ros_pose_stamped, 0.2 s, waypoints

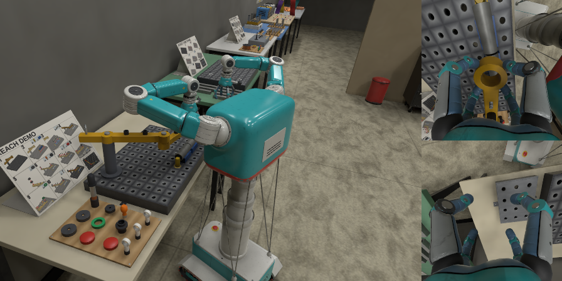R 395 -315 180, 0 1 -100, 54 84 1, 80, tips 0 -47 123, 47 0 123, 0 47 123, -47 0 123. L 304 98 168, -1 0 -100, -58 -82 0, 52, tips 0 33 123, 35 0 123, 0 -33 123, -31 0 123. Base. Camera -593 1094 868, 52 -69 -50, -77 -63 7
right_pose: {position: {x: 0.3953, y: -0.3152, z: 0.1800}, orientation: {x: 0.282, y: 0.959, z: 0.003, w: 0.001}}
right_gripper: {position: 0.0804}
right_thumb: {thumb_x: 0.0000, thumb_y: -0.0467, thumb_z: 0.1233}
right_index: {index_x: 0.0469, index_y: 0.0000, index_z: 0.1227}
right_middle: {middle_x: 0.0000, middle_y: 0.0471, middle_z: 0.1229}
right_ring: {ring_x: -0.0472, ring_y: 0.0000, ring_z: 0.1230}
left_pose: {position: {x: 0.3038, y: 0.0983, z: 0.1679}, orientation: {x: -0.953, y: 0.304, z: 0.004, w: 0.001}}
left_gripper: {position: 0.0519}
left_thumb: {thumb_x: 0.0000, thumb_y: 0.0328, thumb_z: 0.1228}
left_index: {index_x: 0.0354, index_y: 0.0000, index_z: 0.1235}
left_middle: {middle_x: 0.0000, middle_y: -0.0325, middle_z: 0.1233}
left_ring: {ring_x: -0.0306, ring_y: 0.0000, ring_z: 0.1228}
base: {forward: 0.0000, left: 0.0000, turn_left: 0.000}

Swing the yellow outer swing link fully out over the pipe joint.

right_pose: {position: {x: 0.3953, y: -0.3152, z: 0.1800}, orientation: {x: 0.283, y: 0.959, z: 0.005, w: 0.000}}
right_gripper: {position: 0.0811}
right_index: {index_x: 0.0483, index_y: 0.0000, index_z: 0.1225}
right_middle: {middle_x: 0.0000, middle_y: 0.0470, middle_z: 0.1228}
right_ring: {ring_x: -0.0473, ring_y: 0.0000, ring_z: 0.1229}
left_pose: {position: {x: 0.3046, y: 0.0982, z: 0.1687}, orientation: {x: -0.953, y: 0.302, z: 0.001, w: -0.001}}
left_gripper: {position: 0.0580}
left_thumb: {thumb_x: 0.0000, thumb_y: 0.0368, thumb_z: 0.1228}
left_index: {index_x: 0.0384, index_y: 0.0000, index_z: 0.1235}
left_middle: {middle_x: 0.0000, middle_y: -0.0346, middle_z: 0.1233}
left_ring: {ring_x: -0.0346, ring_y: 0.0000, ring_z: 0.1228}
